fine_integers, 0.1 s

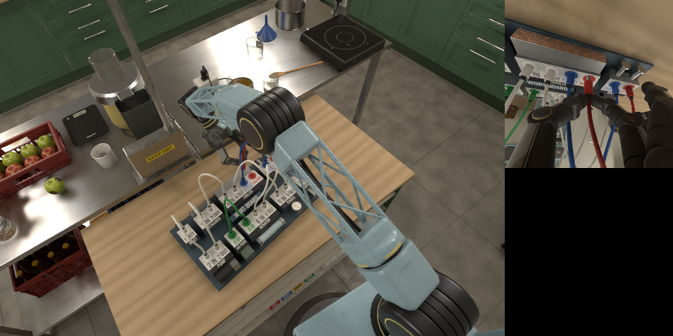R 766 76 136, -52 -29 -80, 49 -87 0, 3, tips 0 -14 176, 30 97 176, 0 12 178, -30 95 176. Base. Camera 121 306 1087, 51 -22 -83, -48 -87 -7
76632,7555,13596,27504,7163,-9141,263,0,-1427,17556,3034,9650,17573,0,1167,17816,-3035,9511,17617,0,0,0

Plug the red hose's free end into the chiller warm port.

73973,6129,13277,27504,7184,-9129,0,0,1710,15700,3034,9450,17673,0,-3631,14447,-3034,9510,17638,0,0,6
